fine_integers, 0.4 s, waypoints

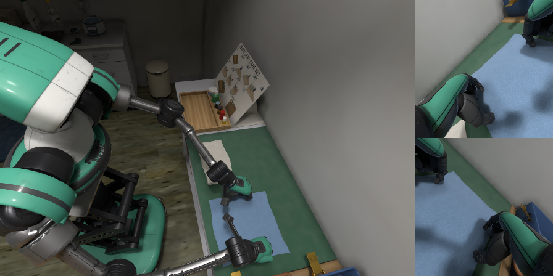R 651 -200 17, 0 -1 -100, 93 37 -1, 37, tips 15 11 124, 15 82 125, 6 44 75, -10 40 66, -21 39 60. L 609 -7 17, -1 -1 -100, -100 -8 1, 37, tips 15 -11 125, 15 -83 125, 6 -44 74, -10 -40 66, -21 -40 60. Base. Camera 451 -404 863, 2 65 -76, 100 3 5
65099,-20035,1682,17685,25938,-174,3713,1545,1088,12385,1504,8250,12516,640,4353,7451,-1006,4001,6631,-2147,3913,5964,60926,-687,1676,22995,-21169,-32,3729,1488,-1088,12456,1482,-8269,12535,646,-4364,7412,-982,-4027,6575,-2102,-3958,5951,0,0,0

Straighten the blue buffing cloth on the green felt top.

65131,-20036,926,17682,25942,-176,3491,1544,1284,12385,1595,7840,12513,640,4353,7351,-1036,4016,6549,-2091,3919,5909,60886,-724,1085,22996,-21167,-38,3731,1451,-1092,12422,1474,-8269,12509,568,-4313,7415,-990,-3955,6504,-2123,-3956,5925,4,-10,0
